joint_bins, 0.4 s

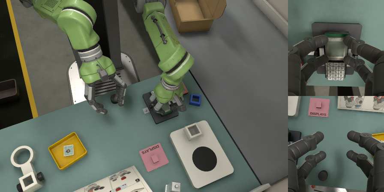R joints -25 -32 74 71 22 -95 129, 525 -21 176, 55 13 -83, 23 -97 0, 36, tips 18 -26 147, 18 26 147, -18 26 147, -18 -26 147. L joints -4 0 41 61 45 -127 146, 522 171 53, 2 1 -100, 13 -99 -1, 22, tips 18 18 145, 18 -20 146, -18 -20 145, -18 21 145. Torso joints 706. Base. Camera 843 -41 792, -45 18 -88, 29 96 5

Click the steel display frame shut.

128 126 129 130 128 128 128 73 128 128 128 128 128 128 128 128 128 128 128 128 128 123 138 130 135 117 135 15 128 128 128 128 128 128 128 128 128 128 128 128 128 128 128 128
